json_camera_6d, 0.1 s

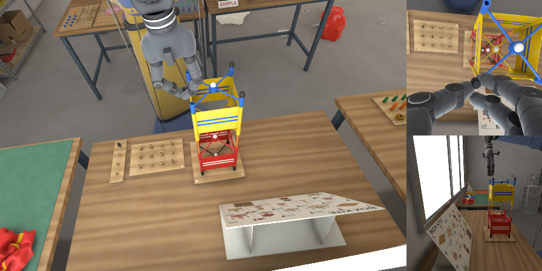R -52 -117 561, 14 51 85, 98 -19 -5, 0, tips 0 -12 176, 15 16 179, -15 3 175. Base. Camera 869, -7 -60 -80
{"arm": {"position": [-0.052, -0.117, 0.561], "rotation": [-0.137, -0.836, 0.531, 0.980, -0.192, -0.049], "gripper": 0.000, "thumb": [0.000, -0.012, 0.176], "index": [0.015, 0.016, 0.179], "middle": [-0.015, 0.003, 0.175]}, "base": [0.000, 0.000, 0.000]}

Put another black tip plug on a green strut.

{"arm": {"position": [-0.032, -0.106, 0.563], "rotation": [-0.136, -0.834, 0.534, 0.979, -0.194, -0.054], "gripper": 0.000, "thumb": [0.000, -0.003, 0.172], "index": [0.015, 0.002, 0.173], "middle": [-0.015, 0.002, 0.175]}, "base": [0.000, 0.000, -0.001]}
